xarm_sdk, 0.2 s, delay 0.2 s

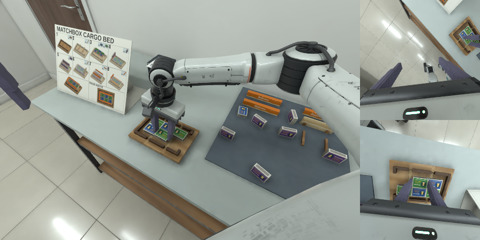R 511 -111 46, 7 6 -100, 79 61 9, 51. L 492 239 307, 0 0 -100, 0 -100 0, 128. Base. Head -22 48. Camera 143 -29 530, 62 -25 -74, -37 -93 0
right.set_servo_cartesian([511.0, -111.0, 45.9, 174.7, -0.2, 127.5])
right.set_gripper_position(338)
left.set_servo_cartesian([491.6, 239.0, 306.7, 179.9, 0.0, 0.1])
left.set_gripper_position(850)
base.move(0.0, 0.0, 0.0)
head.move(-22.0, 48.1)

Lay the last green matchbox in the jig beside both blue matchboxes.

right.set_servo_cartesian([510.9, -111.2, 45.9, 174.6, -0.2, 127.5])
right.set_gripper_position(371)
left.set_servo_cartesian([491.8, 238.9, 306.6, 179.9, 0.0, 0.1])
base.move(0.0, 0.1, 0.0)
head.move(-22.1, 48.1)
